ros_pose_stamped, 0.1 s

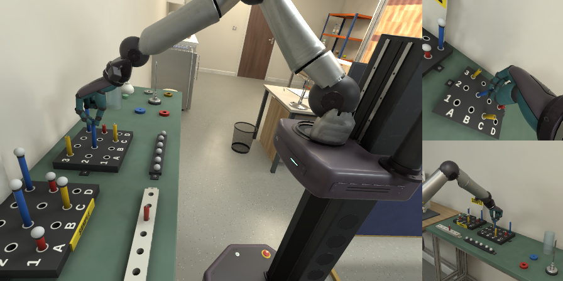R 682 -129 965, 0 0 -100, 100 0 0, 2, tips 16 41 125, 22 57 122, 4 58 121, -10 40 66, -22 39 59. Base. Camera 455 516 1283, -17 -87 -47, -98 11 15
pose: {position: {x: 0.6822, y: -0.1286, z: 0.9654}, orientation: {x: 0.709, y: 0.706, z: 0.000, w: 0.000}}
gripper: {position: 0.0018}
thumb: {thumb_x: 0.0164, thumb_y: 0.0406, thumb_z: 0.1246}
index: {index_x: 0.0218, index_y: 0.0572, index_z: 0.1220}
middle: {middle_x: 0.0036, middle_y: 0.0576, middle_z: 0.1211}
ring: {ring_x: -0.0098, ring_y: 0.0403, ring_z: 0.0664}
little: {little_x: -0.0216, little_y: 0.0394, little_z: 0.0593}
base: {forward: 0.0000, left: 0.0000, turn_left: 0.000}

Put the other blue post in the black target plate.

pose: {position: {x: 0.6824, y: -0.1293, z: 0.9610}, orientation: {x: 0.709, y: 0.706, z: 0.000, w: 0.001}}
gripper: {position: 0.0000}
thumb: {thumb_x: 0.0155, thumb_y: 0.0545, thumb_z: 0.1196}
index: {index_x: 0.0212, index_y: 0.0528, index_z: 0.1203}
middle: {middle_x: 0.0044, middle_y: 0.0518, middle_z: 0.1181}
ring: {ring_x: -0.0098, ring_y: 0.0403, ring_z: 0.0665}
little: {little_x: -0.0214, little_y: 0.0394, little_z: 0.0592}
base: {forward: -0.0001, left: 0.0001, turn_left: 0.000}
